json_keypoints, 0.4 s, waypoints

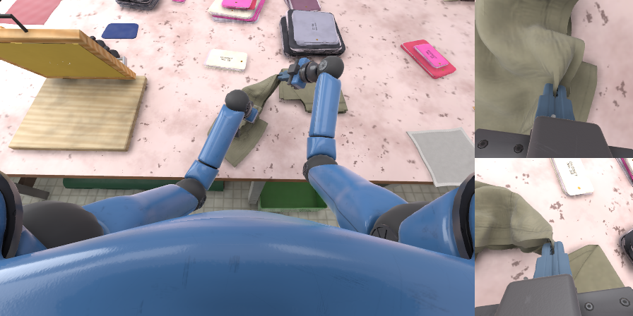R 716 -183 173, 57 47 -67, 82 -33 47, 3. L 581 -46 76, 37 -21 -90, -49 -87 0, 4. Base. Head 0 66. Camera 90 0 764, 41 0 -91, 0 -100 0
{"right": {"points": [647.0, -239.5, 253.9, 706.0, -179.1, 167.8, 725.2, -186.9, 178.7]}, "left": {"points": [536.1, -21.4, 185.0, 574.9, -56.8, 76.4, 586.7, -35.4, 76.4]}, "base": [0.0, 0.0, 0.000], "head": [0.001, 1.152]}

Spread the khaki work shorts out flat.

{"right": {"points": [622.0, -238.5, 279.4, 681.6, -178.3, 193.7, 699.2, -185.4, 203.7]}, "left": {"points": [525.9, 10.5, 241.1, 563.5, -30.0, 133.8, 579.9, -10.5, 135.2]}, "base": [0.0, 0.2, 0.000]}
